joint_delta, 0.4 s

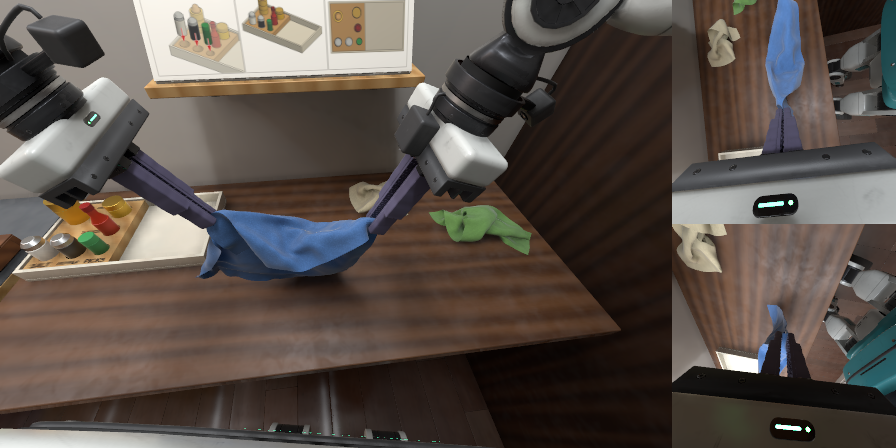R joints 130 35 -113 113 128 -61 145, 388 -45 1040, 2 35 -94, -98 -17 -8, 10. L joints 78 67 -49 124 -72 94 -21, 374 203 1051, 14 -38 -91, -98 -16 -8, 2. Torso joints 337. Base. Head 3 49. Camera 148 4 1303, 66 3 -75, 5 -100 0

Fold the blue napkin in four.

R537557535493554485458491 L540545558508579507489499 T502 B500500500 E500499
